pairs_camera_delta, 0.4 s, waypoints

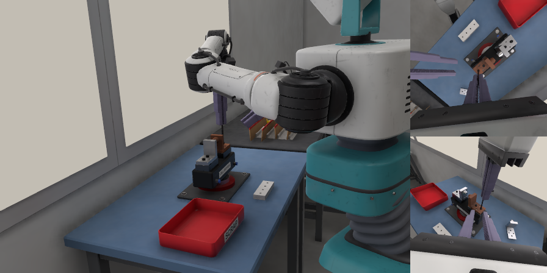R 138 -47 1254, -77 64 2, -19 -26 95, 24. L 53 -52 1252, 6 96 27, -84 19 -50, 4. Base. Camera 1355, -6 -96 -27

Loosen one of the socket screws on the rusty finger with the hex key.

R: position x=+0 y=+0 z=+0 | L: position x=-2 y=+2 z=-3 rotation rx=-2.7 ry=-48.2 rz=-13.3 grip=-4 | base forward=+0 left=+0 turn_left=+0.0
